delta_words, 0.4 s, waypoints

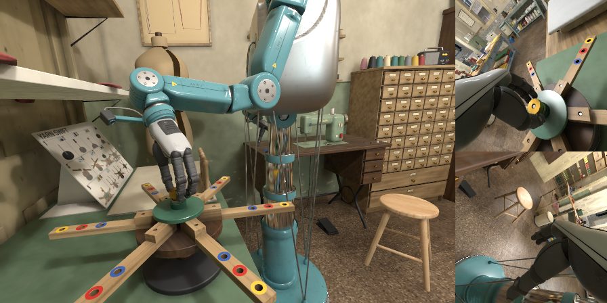R 215 250 1152, -3 96 -28, 100 4 3, 96, tips 15 -12 123, 21 106 124, 4 106 125. L -108 165 386, 0 100 0, -71 0 71, 32, tips 16 -24 124, 24 -71 125, 7 -71 125. Base. Camera 329, -1 24 97, 100 5 0

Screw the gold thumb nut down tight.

Rt500500500 L right 0 cw 8 close 7t500500500i500506500m500506500
